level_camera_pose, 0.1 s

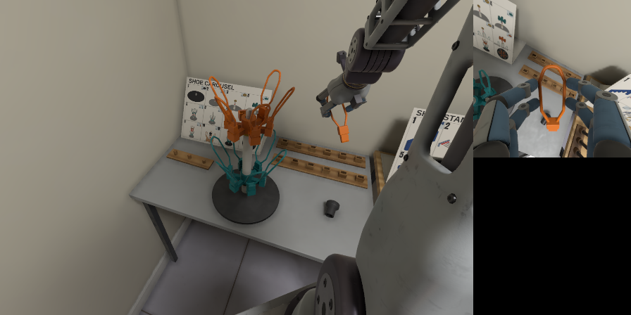R 294 348 581, 15 80 58, 96 -25 9, 42, tips 18 -29 146, 18 30 146, -18 29 146, -18 -29 146. Base. Head -19 44. Camera 698, 0 69 72, 100 0 0
R573587395515580558596475509042t500500500i500500500m500500500r500500500 B500500500 E500500

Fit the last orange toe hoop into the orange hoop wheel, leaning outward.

R566575395514572568596474507028t500503499i500496499m500495499r500505499
